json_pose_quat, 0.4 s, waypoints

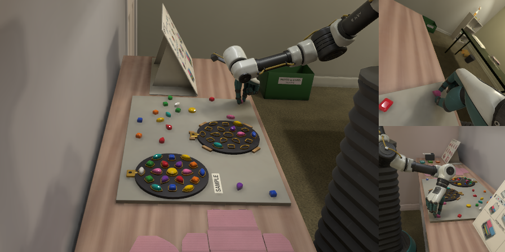R 204 -598 828, 0 0 -100, -88 -48 0, 5, tips 15 32 125, 15 61 127, 6 43 74, -10 41 66, -22 39 60. Base. Camera 951 680 1510, -34 -81 -49, -93 35 6
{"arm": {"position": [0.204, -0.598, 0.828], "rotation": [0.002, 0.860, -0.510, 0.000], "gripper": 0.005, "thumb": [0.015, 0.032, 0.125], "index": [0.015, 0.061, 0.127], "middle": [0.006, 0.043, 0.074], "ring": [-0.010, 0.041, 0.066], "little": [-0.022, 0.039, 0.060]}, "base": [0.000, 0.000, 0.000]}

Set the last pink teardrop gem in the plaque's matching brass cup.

{"arm": {"position": [0.213, -0.590, 0.845], "rotation": [0.002, 0.861, -0.509, -0.002], "gripper": 0.000, "thumb": [0.015, 0.038, 0.123], "index": [0.016, 0.053, 0.124], "middle": [0.006, 0.044, 0.069], "ring": [-0.010, 0.041, 0.061], "little": [-0.021, 0.039, 0.056]}}
